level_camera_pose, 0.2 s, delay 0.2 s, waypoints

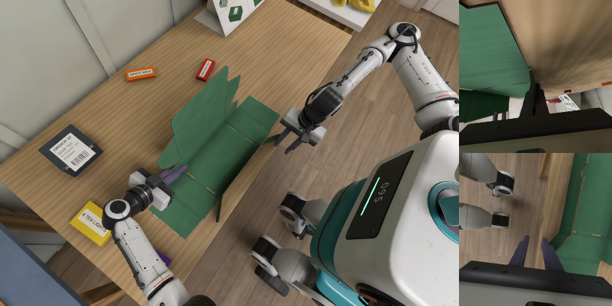R 255 710 333, -14 99 -4, -81 -9 58, 34. L -98 720 249, 50 53 68, -81 0 59, 2. Base. Camera 743, 8 92 39, 100 -9 0
R564678333486599496419491558034 L476680312550553568419500559002 B500500500

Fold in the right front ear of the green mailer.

R556678346478597501420481557058 L475680312549555568419500559000
